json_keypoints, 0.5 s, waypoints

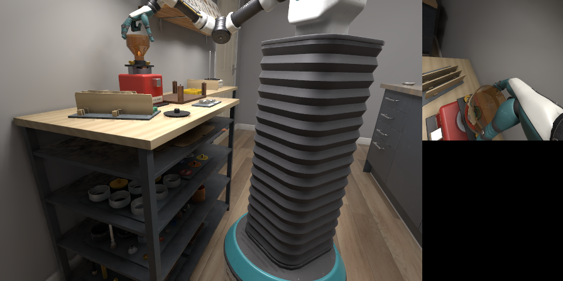R 501 -549 1149, 6 -2 -100, 97 -22 7, 96, tips 14 -14 122, 24 109 123, 6 104 126, -10 40 63, -22 39 57. Base. Camera 720 560 1025, -46 -83 -32, -88 48 2
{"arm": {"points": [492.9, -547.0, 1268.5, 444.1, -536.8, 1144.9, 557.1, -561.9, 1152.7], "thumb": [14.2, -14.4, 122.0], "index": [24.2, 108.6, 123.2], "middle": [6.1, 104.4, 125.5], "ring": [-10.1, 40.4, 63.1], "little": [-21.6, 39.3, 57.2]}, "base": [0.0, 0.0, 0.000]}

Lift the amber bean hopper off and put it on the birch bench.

{"arm": {"points": [494.3, -546.8, 1273.4, 448.8, -537.3, 1150.0, 555.3, -560.9, 1157.3], "thumb": [15.5, -2.0, 126.4], "index": [23.1, 100.2, 126.4], "middle": [6.1, 98.7, 126.2], "ring": [-10.2, 41.5, 61.2], "little": [-20.7, 40.4, 55.2]}, "base": [0.1, 0.0, 0.000]}
